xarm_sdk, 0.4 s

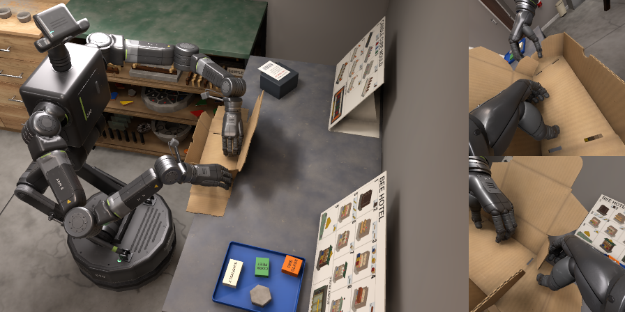R 578 -148 44, 16 34 -93, 93 27 26, 39, tips 15 21 125, 21 76 126, 4 73 126, -12 73 122, -27 76 109. L 570 37 17, 1 -1 -100, -15 99 -1, 64, tips 15 -5 124, 21 -84 125, 4 -85 125, -12 -87 122, -26 -89 109. Base. Camera 873 -1065 1250, -16 64 -75, 97 23 -2
right.set_servo_cartesian([578.0, -148.5, 43.6, 164.2, -15.7, 110.9])
right.set_gripper_position(344)
right.move_thumb(15.1, 20.7, 124.8)
right.move_index(20.5, 75.6, 125.8)
right.move_middle(3.5, 73.5, 125.6)
right.move_ring(-12.4, 73.2, 121.7)
right.move_little(-27.4, 75.8, 109.4)
left.set_servo_cartesian([570.1, 36.6, 16.6, -179.3, 0.6, -171.4])
left.set_gripper_position(571)
left.move_thumb(14.7, -5.3, 123.5)
left.move_index(21.1, -84.0, 125.1)
left.move_middle(3.9, -85.4, 124.9)
left.move_ring(-12.4, -86.9, 121.6)
left.move_little(-26.2, -89.1, 109.2)
base.move(0.0, 0.0, 0.0)

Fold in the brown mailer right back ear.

right.set_servo_cartesian([572.2, -102.5, 39.3, 164.2, -3.8, 105.1])
right.set_gripper_position(0)
right.move_thumb(18.3, 54.1, 114.1)
right.move_index(20.4, 55.4, 121.1)
right.move_middle(4.3, 63.3, 122.7)
right.move_ring(-12.4, 68.6, 121.7)
right.move_little(-27.3, 70.8, 109.4)
left.set_servo_cartesian([569.2, 38.5, 2.5, -178.9, 0.2, -171.3])
left.set_gripper_position(547)
left.move_thumb(15.5, -8.2, 124.0)
left.move_index(21.1, -85.1, 125.2)
left.move_middle(3.9, -85.4, 125.1)
left.move_ring(-12.4, -86.8, 121.6)
left.move_little(-27.1, -89.2, 109.4)
base.move(0.1, 0.0, 0.0)
